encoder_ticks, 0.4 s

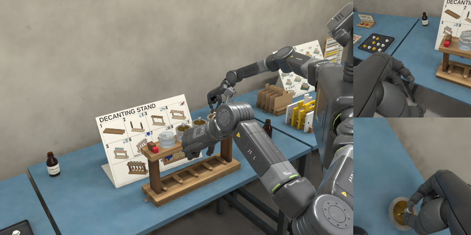R joints 82 70 -116 50 123 -26 -18, 489 -664 59, 0 0 -100, 97 -26 1, 1, tips 15 34 124, 16 56 125, 6 44 69, -10 41 61, -21 40 55. L joints 70 68 -45 120 82 -74 57, 440 231 348, 0 -42 -91, -100 0 0, 26, tips 15 -18 124, 15 -75 126, 6 -43 74, -10 -41 66, -22 -39 59. Torso joints 338. Base. Camera 303 1101 910, 20 -87 -45, -98 -20 -4
2985,2840,723,2622,3452,1757,1840,1,15,34,124,16,56,125,6,44,69,-10,41,61,-21,40,55,2845,2826,1536,3410,2980,1201,2692,26,15,-18,124,15,-75,126,6,-43,74,-10,-41,66,-22,-39,59,338,0,0,2048

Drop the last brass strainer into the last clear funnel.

3185,2905,661,2826,3192,1682,2055,0,16,48,119,18,42,120,6,44,66,-10,41,58,-21,41,52,2845,2826,1536,3410,2980,1201,2692,26,15,-18,124,16,-75,125,6,-44,74,-10,-41,65,-21,-39,59,338,0,0,2048
